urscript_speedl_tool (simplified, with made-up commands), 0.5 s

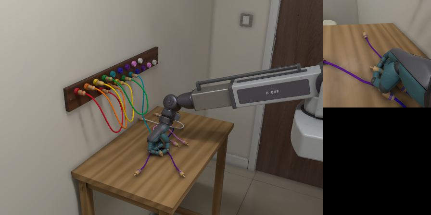R 5 783 1222, 26 91 -31, -94 18 -28, 0, tips 18 35 105, 19 58 102, 7 32 76, -8 28 69, -16 30 60. Base. Camera 784, 0 42 91, 100 -1 0

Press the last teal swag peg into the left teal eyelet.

speedl(in_tool([0.111, -0.095, -0.124, -0.16, 0.10, 0.46]), a=5)
rq_move(255)
set_thumb([-0.002, -0.012, 0.013])
set_index([-0.004, 0.010, 0.014])
set_middle([0.000, -0.002, -0.007])
set_ring([0.000, 0.000, -0.009])
set_little([-0.002, 0.002, -0.006])
set_base([0.000, 0.000, 0.000])
